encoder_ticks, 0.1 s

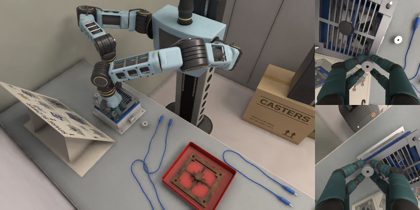R joints 105 48 -90 119 -76 95 -165, 393 -145 110, 0 0 -100, 55 83 0, 12, tips 18 -14 131, 19 14 131, -19 14 131, -19 -14 131. L joints 124 -3 -127 65 -42 76 158, 515 -22 109, 0 0 -100, -31 95 0, 12, tips 19 14 131, 19 -14 131, -19 -14 131, -19 14 131. Torso joints 606. Base. Camera 786 460 806, -47 -41 -78, -63 78 -3
3245,2598,1025,3401,1187,3128,169,12,18,-14,131,19,14,131,-19,14,131,-19,-14,131,3461,2012,603,2789,1575,2913,3851,12,19,14,131,19,-14,131,-19,-14,131,-19,14,131,606,0,0,2048

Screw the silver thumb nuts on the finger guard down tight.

3245,2600,1025,3401,1188,3128,163,12,18,-14,131,19,14,131,-19,14,131,-19,-14,131,3462,2012,603,2790,1575,2911,3855,12,18,14,131,19,-15,131,-19,-15,131,-19,15,131,606,0,0,2048
